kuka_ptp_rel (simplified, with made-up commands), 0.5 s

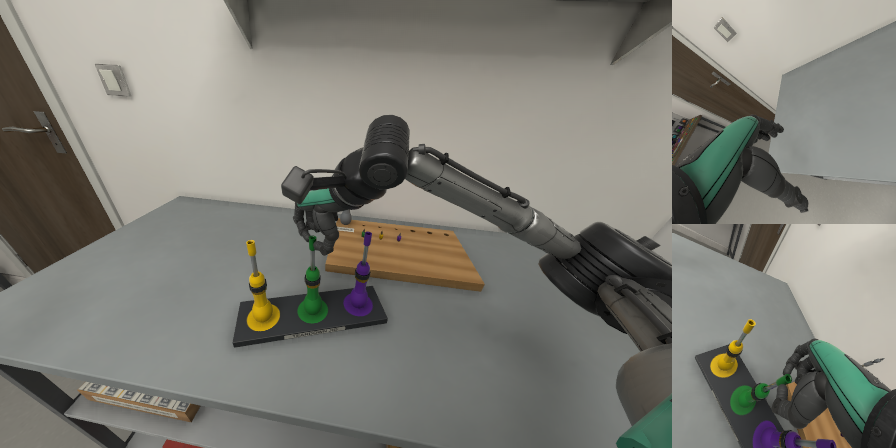R joints 86 55 -57 126 68 -85 46, 471 -119 191, 4 3 -100, 94 33 5, 7, tips 17 31 106, 18 61 107, 7 45 63, -10 43 56, -22 41 51. L joints 86 66 -39 105 74 -99 30, 506 329 288, 0 0 -100, -100 0 0, 96, tips 15 12 123, 21 -106 124, 4 -106 125, -13 -107 122, -28 -104 102. Torso joints 225. Base. Head -20 23. Camera 153 -32 436, 80 -32 -51, -35 -94 5

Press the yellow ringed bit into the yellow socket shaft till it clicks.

R: PTP_REL {A1 2.25, A2 0.22, A3 2.61, A4 -4.36, A5 3.83, A6 -1.53, A7 -4.64}
R: GRIP(12.3)
R: SET_thumb({thumb_x 0.0, thumb_y -2.0, thumb_z 0.6})
R: SET_index({index_x -0.9, index_y 3.6, index_z 0.0})
R: SET_middle({middle_x -1.0, middle_y -1.2, middle_z 10.9})
R: SET_ring({ring_x 0.2, ring_y -2.4, ring_z 6.8})
R: SET_little({little_x 0.3, little_y -1.9, little_z 7.3})
L: PTP_REL {A1 0.03, A2 -0.04, A3 -0.02, A4 0.06, A5 -0.02, A6 -0.04, A7 0.07}
